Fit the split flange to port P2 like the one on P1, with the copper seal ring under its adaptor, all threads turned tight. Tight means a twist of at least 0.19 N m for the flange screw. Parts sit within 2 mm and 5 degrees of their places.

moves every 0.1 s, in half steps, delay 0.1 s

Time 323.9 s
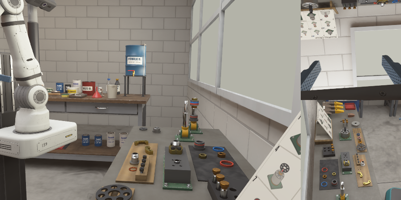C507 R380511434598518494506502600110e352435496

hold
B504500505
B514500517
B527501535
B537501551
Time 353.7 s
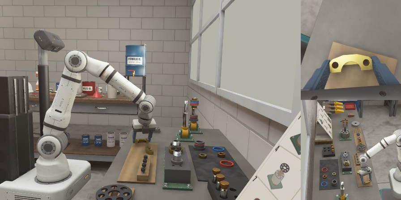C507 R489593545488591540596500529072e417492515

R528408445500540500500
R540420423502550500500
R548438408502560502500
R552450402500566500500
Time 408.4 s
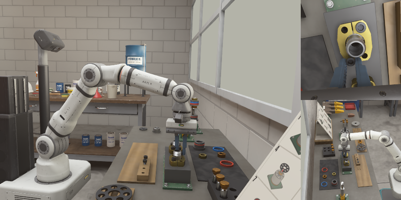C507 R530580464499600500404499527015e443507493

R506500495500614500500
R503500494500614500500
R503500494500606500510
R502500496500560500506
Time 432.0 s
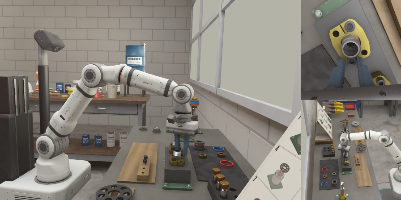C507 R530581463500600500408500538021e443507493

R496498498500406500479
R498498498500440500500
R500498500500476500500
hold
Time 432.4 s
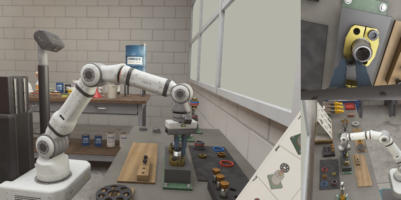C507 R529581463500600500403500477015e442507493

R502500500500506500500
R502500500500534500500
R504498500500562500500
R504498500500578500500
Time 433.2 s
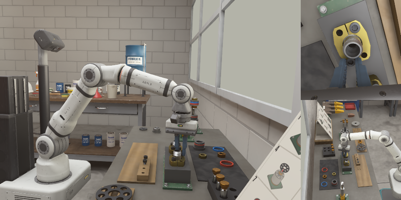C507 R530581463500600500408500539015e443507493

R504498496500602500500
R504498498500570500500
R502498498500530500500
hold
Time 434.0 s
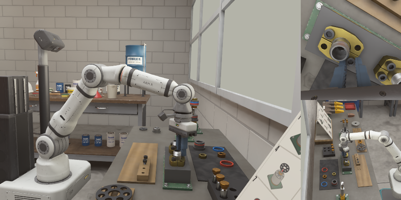C507 R530581463499600500449499586015e444508493

R500500500
hold
hold
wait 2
R498498500500470498500
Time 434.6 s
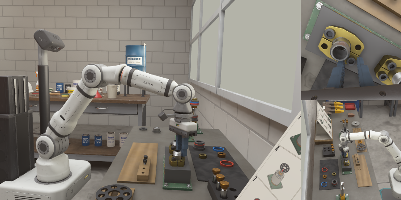C507 R530581463500600500450500587021e444508493

R496498502500438498500
R496498502500424500500
R496498502498428500479
R498500502498454500500
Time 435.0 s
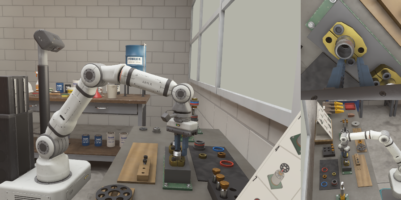C507 R530580463500600500423500564021e443507493

R498498502
hold
R500500500502502500500
R500500500502514500500
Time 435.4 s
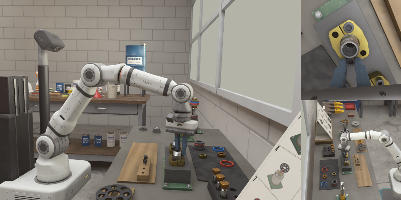C507 R530580463500600499412500547014e443507493

R500500500500534500500
R502500498500568500500
R502500498500590500500
R502500498500568500500
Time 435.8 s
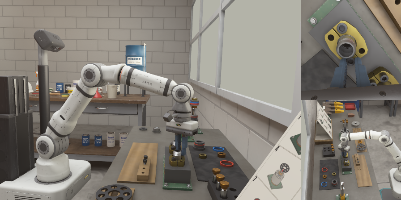C507 R530580463500600500426500568014e443507493

R500500500500530500500
R500500500
hold
R500500500500502500510
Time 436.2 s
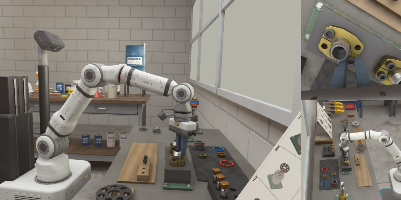C507 R530580463500600500450500586015e443507493

R500500500500502500506
hold
hold
hold
hold
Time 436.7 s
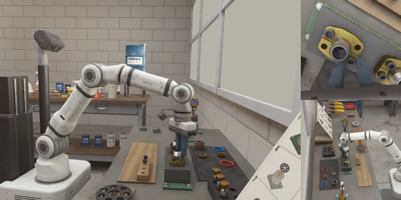C507 R530580463500600500450500587021e443507493

R500486500
R496470500
R482444504500494500500
R461430510500486500511
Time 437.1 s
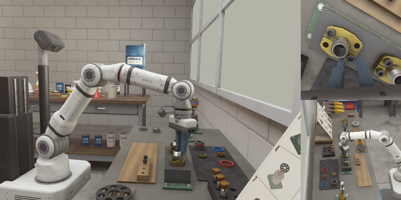C507 R530576463500600500450500587021e443507493

R426446518500478500500
R396478525500470500500
R386512526500464500500
R392538526500462500500
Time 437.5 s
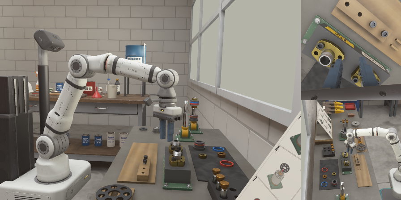C507 R513568467501600500435501576032e428498498

R418560519500468502500
R445566514500476502500
R473556507500484502500
R488538503500492500500
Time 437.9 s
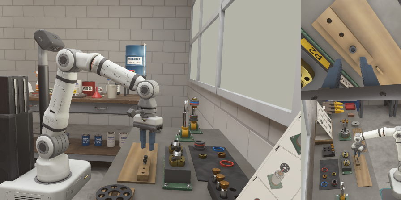C507 R497580470500600500420500561032e414492502

R498522500500496500500
R500510500
hold
R500500500
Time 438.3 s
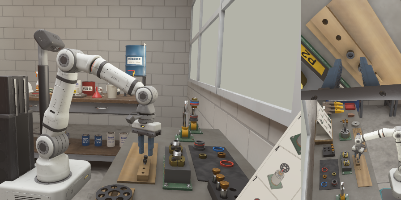C507 R496584471500600500419500558032e415492502

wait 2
R500504500500496500494
R500512500500492500500
R500524500500488500500
R500530500500488500500
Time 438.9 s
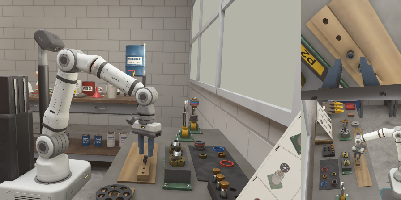C507 R496585471500600500417500556032e415492502

R500526500500492500500
R500516500
R500508500
R500504500
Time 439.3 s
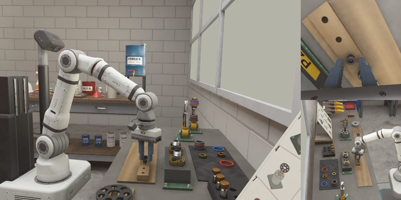C507 R496590471500600500414500551026e417493501

hold
hold
R500500500500500500484
hold
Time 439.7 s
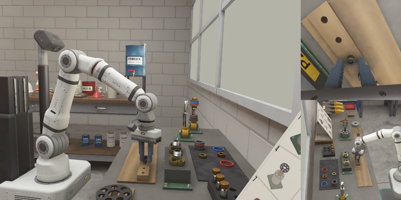C507 R496591471500600500414500551026e417493501

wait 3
R500500500500500500494
hold
hold
R500490500
R498476500
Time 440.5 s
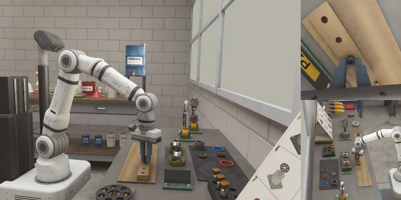C507 R497591471500600500414500551015e417493501

R498454500
R500438500500496500500
R508426497500474500500
R516424496500450500500
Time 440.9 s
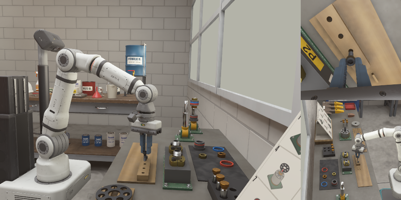C507 R497580470500600500412500548015e414492502

R525434493500436500500
R531448491500432500500
R539464488500432500500
R543472487500432500500
